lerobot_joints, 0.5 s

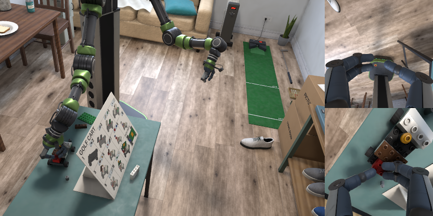R joints 54 38 50 -34 -61 -122, 421 -783 59, 1 -4 -100, 21 98 -4, 11, tips 0 -14 129, 12 14 129, -12 14 130. L joints 0 33 77 41 -103 105, 655 151 162, 0 0 -100, 5 -100 0, 20, tips 0 19 129, 12 -18 131, -12 -18 131. Torso joints 622. Base. Camera 1263 -1219 1142, -42 64 -64, 78 62 10
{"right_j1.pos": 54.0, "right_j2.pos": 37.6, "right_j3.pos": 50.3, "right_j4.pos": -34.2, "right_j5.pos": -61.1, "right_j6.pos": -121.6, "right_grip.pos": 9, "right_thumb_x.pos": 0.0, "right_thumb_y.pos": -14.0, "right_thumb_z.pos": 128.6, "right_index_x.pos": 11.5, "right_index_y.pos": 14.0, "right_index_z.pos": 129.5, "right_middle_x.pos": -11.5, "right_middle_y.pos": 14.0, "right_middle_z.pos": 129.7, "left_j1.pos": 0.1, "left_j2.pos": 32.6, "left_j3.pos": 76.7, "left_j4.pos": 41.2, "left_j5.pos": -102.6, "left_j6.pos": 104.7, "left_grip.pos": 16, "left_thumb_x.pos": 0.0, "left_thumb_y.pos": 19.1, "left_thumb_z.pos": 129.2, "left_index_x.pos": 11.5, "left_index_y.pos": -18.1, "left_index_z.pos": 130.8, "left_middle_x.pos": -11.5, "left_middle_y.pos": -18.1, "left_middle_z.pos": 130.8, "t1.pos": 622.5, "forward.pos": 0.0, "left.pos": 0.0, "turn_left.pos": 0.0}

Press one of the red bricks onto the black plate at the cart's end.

{"right_j1.pos": 53.5, "right_j2.pos": 36.8, "right_j3.pos": 49.3, "right_j4.pos": -36.3, "right_j5.pos": -59.6, "right_j6.pos": -119.7, "right_grip.pos": 0, "right_thumb_x.pos": 0.0, "right_thumb_y.pos": 5.0, "right_thumb_z.pos": 114.8, "right_index_x.pos": 11.5, "right_index_y.pos": -0.9, "right_index_z.pos": 122.1, "right_middle_x.pos": -11.5, "right_middle_y.pos": -0.9, "right_middle_z.pos": 122.1, "left_j1.pos": 0.0, "left_j2.pos": 32.7, "left_j3.pos": 76.5, "left_j4.pos": 41.1, "left_j5.pos": -102.6, "left_j6.pos": 104.8, "left_grip.pos": 16, "left_thumb_x.pos": 0.0, "left_thumb_y.pos": 19.3, "left_thumb_z.pos": 129.3, "left_index_x.pos": 11.5, "left_index_y.pos": -18.4, "left_index_z.pos": 131.0, "left_middle_x.pos": -11.5, "left_middle_y.pos": -18.4, "left_middle_z.pos": 131.0, "t1.pos": 621.8, "forward.pos": 0.0, "left.pos": 0.0, "turn_left.pos": 0.0}
